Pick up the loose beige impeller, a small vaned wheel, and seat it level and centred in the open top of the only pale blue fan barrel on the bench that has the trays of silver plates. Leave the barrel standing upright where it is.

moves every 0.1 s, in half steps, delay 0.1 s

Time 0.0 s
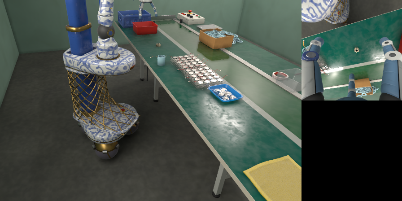C533 R494602697500600500545500589142t500418647i571541647m429541647e442529635

hold
R509508503t500506500i495497500m505497500
R523522509t500512500i490494500m510494500
R536538514t500511500i490494500m510494500
R546552517t500509499i491495499m509495499
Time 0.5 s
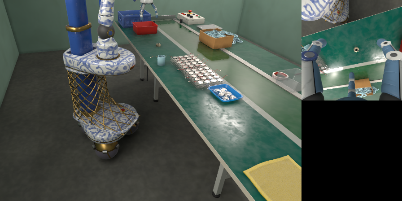C533 R498606698500600500545500589126t500429647i562536647m438536647e445530638

R553562522t500506500i491495500m509495500
R557568524t500505500i490495500m510495500
R557574524t500506500i490494500m510494500
R555578523t500507500i490494500m510494500
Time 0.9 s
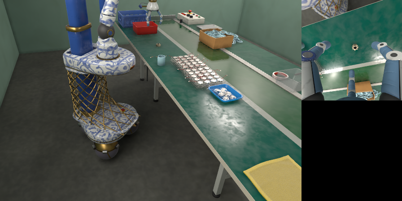C533 R510620703500600500545500589105t500436647i551530647m449530647e457534646

R550578519t500508500i490494500m510494500
R543578517t500508500i490494500m510494500
R531570513t500508500i490494500m510494500
R521562510t500508500i490494500m510494500
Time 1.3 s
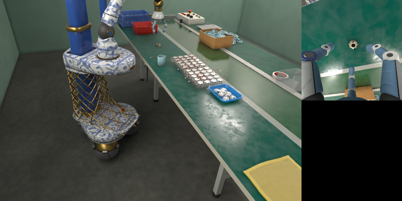C533 R519637707500600500545500590080t500446647i539523647m461523647e467541653

R511546505t500508500i496497500m504497500
R504532502t500510500i495497500m505497500
R500516500t500512500
R500506500500500500500t500503500i494497499m506497499
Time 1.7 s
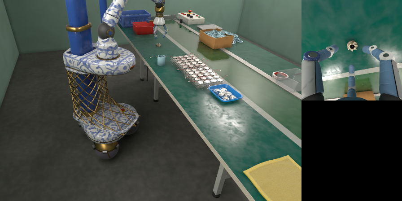C533 R521644708500600500545500590062t500458647i533519647m467519647e470544656

Rt500514496i480489493m520489493
Rt500504500i500501500m500501500
Ri505503501m495503501
R500510500
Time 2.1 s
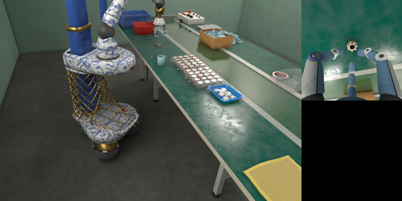C533 R521644708500600500545500590049t500465646i527516646m473516646e471544656

R498524501
R497540502
R497552502
R498554501
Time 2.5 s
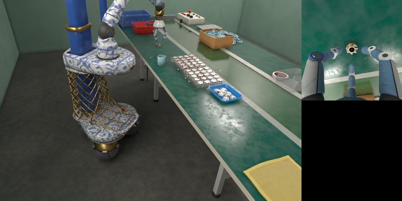C533 R520652708500600500545500589056t500464647i531518646m469518646e473547658

R498546501
R497532499
R499522498
R500510500
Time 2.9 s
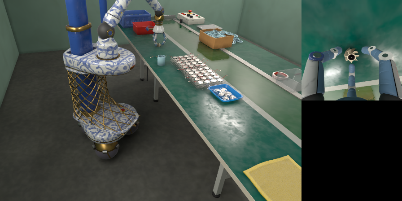C533 R520660708500600500545500590057t500464647i532518646m468518646e475549660

hold
R500500500
hold
Rt500501500
Rt500505500i496498500m504498500
Rt500505500
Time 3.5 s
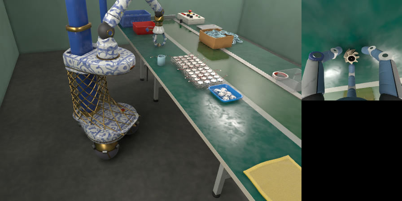C533 R520661708500600500545500590055t500465647i531518646m469518646e476550660

Rt500505500i496498500m504498500
Rt500505500i496497500m504497500
Rt500505500i496497500m504497500
Rt500505500i496497500m504497500
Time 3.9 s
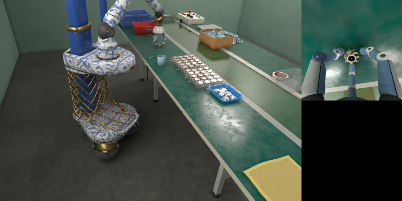C533 R520661708500600500545500590042t500472647i526515646m474515646e476550660

Rt500505500i496498500m504498500
Rt500505500i496498500m504498500
Rt500505500i496498500m504498500
Rt500500499i496498500m499500500
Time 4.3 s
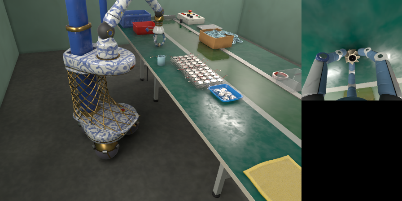C533 R520661708500600500545500590034t500477647i522513647m477514647e476550660

Rt500502499i499500500m501499499
Rt500506498i496497498m506496498
Rt500508498i494496497m509494497
Rt500506498i495497498m507495498
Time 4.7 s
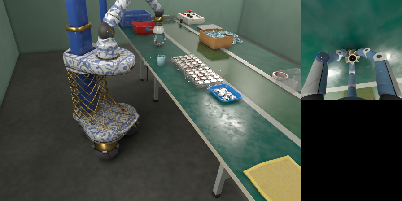C533 R520661708500600500545500590032t500478647i521512646m478513646e476550660

R500490500
R500474500
R499454498
R499440496
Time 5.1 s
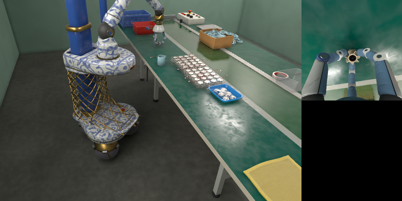C533 R520656708500600500545500590031t500478647i520512646m478513647e474547659

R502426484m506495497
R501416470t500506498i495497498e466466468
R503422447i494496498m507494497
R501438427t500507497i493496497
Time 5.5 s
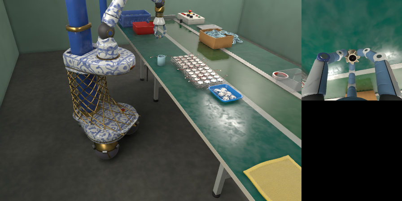C533 R520639702501600500545500590031t500478647i520512646m479513646e467540651

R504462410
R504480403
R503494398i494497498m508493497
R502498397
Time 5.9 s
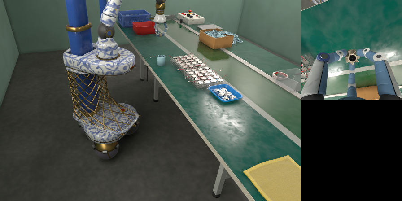C533 R521634681500600500545499590025t500481645i517510645m481511646e460534640

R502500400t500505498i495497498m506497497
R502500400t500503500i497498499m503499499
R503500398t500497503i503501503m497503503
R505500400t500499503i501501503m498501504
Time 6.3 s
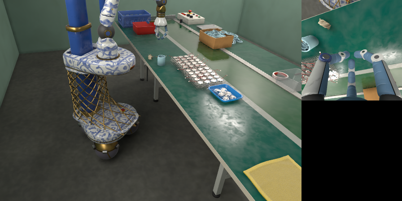C533 R521634660500600500545499590015t500485645i513508644m486508644e455531633

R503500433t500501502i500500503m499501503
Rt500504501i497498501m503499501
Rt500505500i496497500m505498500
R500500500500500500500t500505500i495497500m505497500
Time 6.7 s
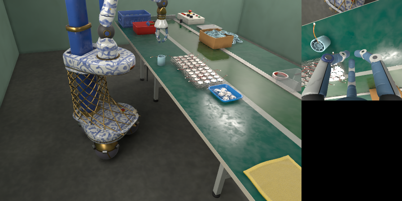C533 R521634651500600500545500590013t500487647i513507647m486508647e454531631

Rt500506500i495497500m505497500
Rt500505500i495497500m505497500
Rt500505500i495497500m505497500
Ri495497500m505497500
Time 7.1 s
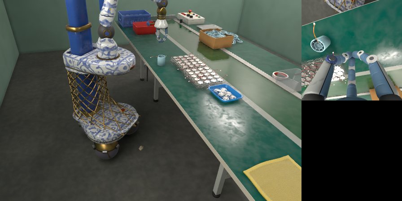C533 R521634651500600500544500590001t500493647i508504647m492505647e454531630

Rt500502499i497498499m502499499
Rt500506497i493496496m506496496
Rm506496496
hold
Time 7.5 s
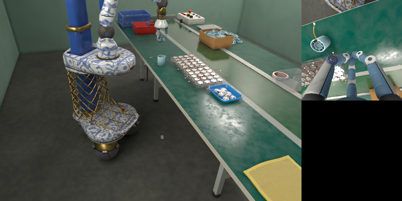C533 R521634651500600500545500590000t500494647i506504648m493504647e454531631

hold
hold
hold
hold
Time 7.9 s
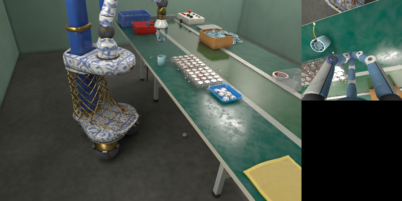C533 R521634651500600500545500590000t500494647i506504648m493504647e454531631

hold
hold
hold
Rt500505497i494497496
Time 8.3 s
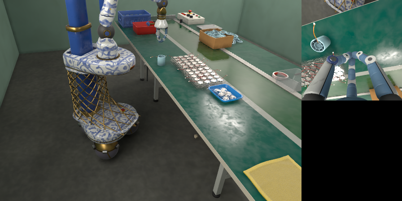C533 R521634651500600500545500590000t500494647i506504648m493504647e454531631

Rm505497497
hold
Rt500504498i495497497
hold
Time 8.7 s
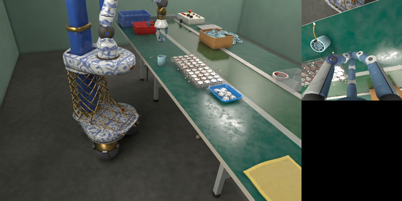C533 R521634651500600500545500590000t500494647i506505647m493504647e454531631

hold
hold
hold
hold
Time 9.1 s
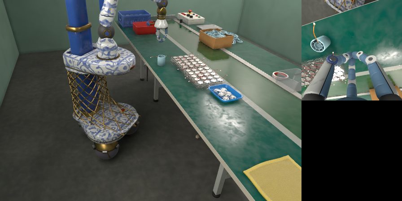C533 R521634651500600500545500590000t500494647i507505647m493504647e454531631

R499498496
R495498479t500500498i499500498m501499498
R488498457t500486500i511507500m490506500
R483496436t500472500i523514500m478513500
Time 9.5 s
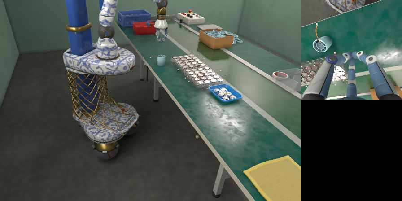C533 R520634646500600500545500590003t500491646i508506646m492505646e452530629

R480494421t500474500i525514500m476514500
R477492409t500481500i518510500m482510500
R474492402m491505500
R475494399t500497500i503501500
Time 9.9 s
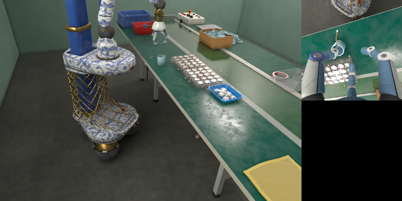C533 R515632628500600501544499590057t500463647i532519647m469518646e445529625

R475494399
R473494400
R475492399i499499500m500499500
R475494399
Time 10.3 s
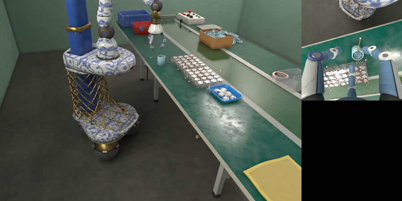C533 R510631606501600501545499590058t500463647i532519647m468519647e441528622

R475494399
R476494400
R475494403
R480494417
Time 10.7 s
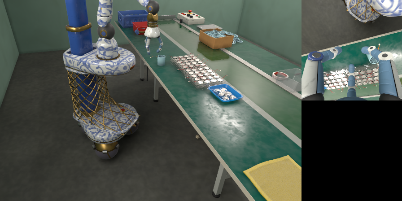C533 R504630585500600501544499590057t500463646i531518647m468518647e442528619

R483494432
R488496450
R491498465
R496500483
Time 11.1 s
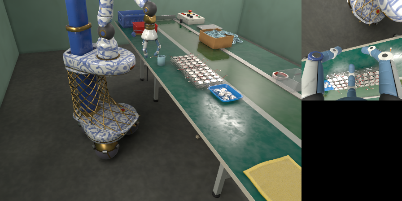C533 R501629574500600500544500590057t500463647i531518647m468518647e444529617

R499500496
hold
hold
R506496520499496503500
R514490541498492504500
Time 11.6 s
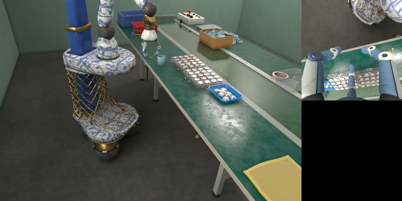C533 R501629573500600500544500590057t500463647i531518647m468518647e444529617

R521486563497492507500
R523486576497492507500
R528484587497490507500
R528482595498488508500
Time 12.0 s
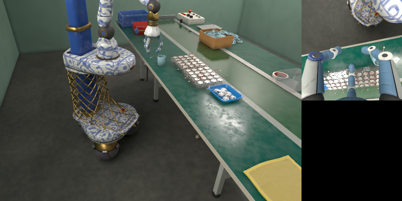C533 R506626587495600497538504592057t500463647i531518647m468518647e442528620

R530482598498488508500
R530482598500490507500
R526482598500490507500
R522482599500490507500
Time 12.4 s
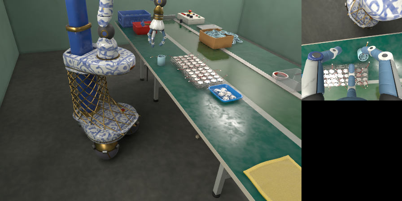C533 R512622608490599495530508595057t500463646i531518647m468518647e445529623

R515482601498490508500
R510480600498488508500
R503482600500488507500
R495482600500490507500
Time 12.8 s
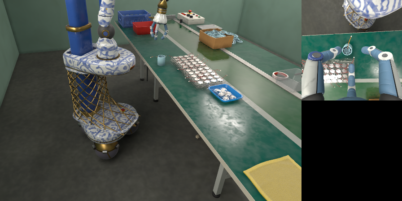C533 R515618629485598492522511597057t500463646i531518647m468518647e449529626

R487482601498490508500
R480484598498490508500
R472484597498490508500
R463484595498488508500
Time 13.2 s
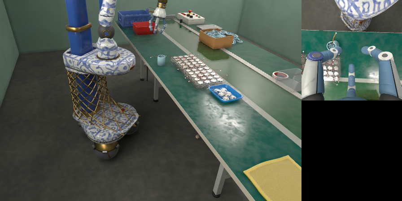C533 R511615651480597489514514598057t500463646i531518647m468518647e451530631

R455486591498488508500
R452486589500490507500
R444486584500490507500
R439488580498490508500
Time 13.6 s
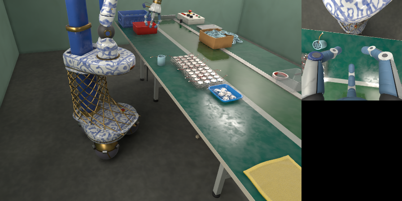C533 R502611670476596485505516599057t500463646i531518647m468518647e452531635

R435490576498490508500e496504527
R435490571498490508500
R441490559498490508500
R452492547498492508500
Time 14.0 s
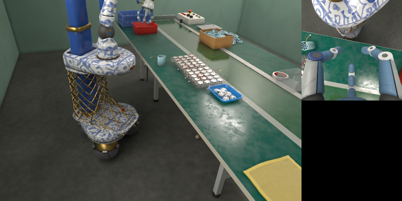C533 R488609686472594481496518598057t500463646i531518647m468518647e452532640

R463494535500492507500
R475496524499494506500
R488498511
R498500504
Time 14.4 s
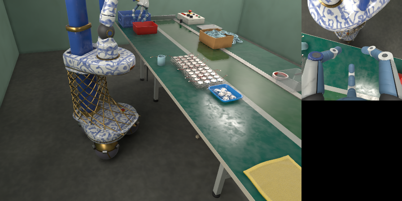C533 R481608693469593479491519598057t500463646i531518647m468518647e453532643

hold
R500500500
R501500502502498499500
R505500511503490498500
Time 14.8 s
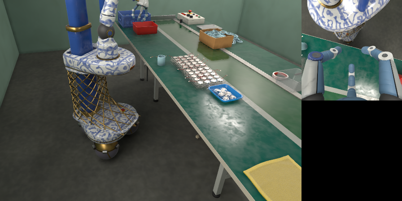C533 R481608693469593479490519598057t500463646i531518647m468518647e453533643

R509500523505480497500
R513502537507474495500
R514502546511472495500
R518504551511470495500
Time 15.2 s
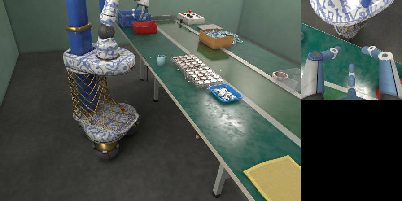C533 R484608701476595479474514595057t500463646i531518647m468518647e456534647

R520502554510470493500
R522502557512468492500
R521502559512468492500
R522504557513468494500
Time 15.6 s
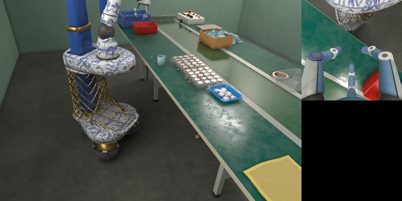C533 R488609712485597481453509588057t500463646i531518647m468518647e460538653

R521504559511468495500
R520502554510468493500
R519502553512470492500
R517502546510472493500
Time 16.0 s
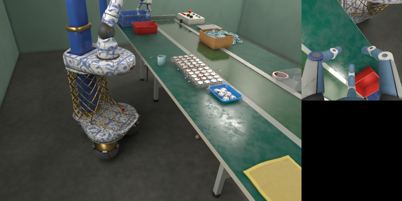C533 R493610725493599486434506575057t500463646i531518647m468518647e464543660

R514502539508474494500
R509502528509478496500
R505500518509482496500
R505500507505488497500
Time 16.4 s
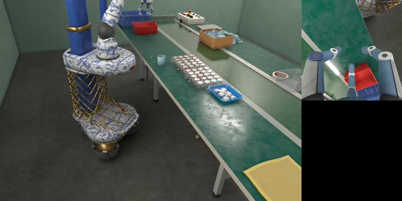C533 R496610731498600491423504563057t500463646i531518647m468518647e465545662

R502500503
hold
hold
R510500479499508503500
R522500458498516504500
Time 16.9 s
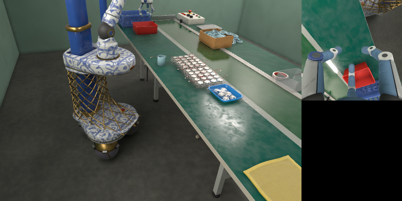C533 R496610731499600492421504562057t500463646i531518647m468518647e465544661

R535500438496520505500
R541500426496522508500
R548500414496524508500
R551500407496524508500
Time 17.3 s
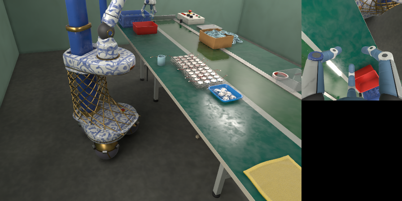C533 R504610717493599490432502573057t500463646i531518647m468518647e467541653

R554500405496524508500
R554502405496524508500
R553502404495524506500
R550502403495524506500e506494474
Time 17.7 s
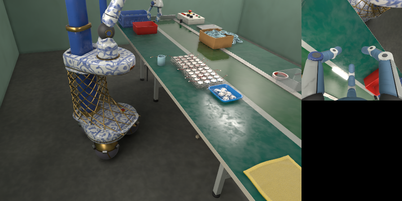C533 R515611697485598490446501584057t500463646i531518647m468518647e468539644

R547504402496526508500
R545504402496526508500
R539506398495524506500
R536508396495524506500
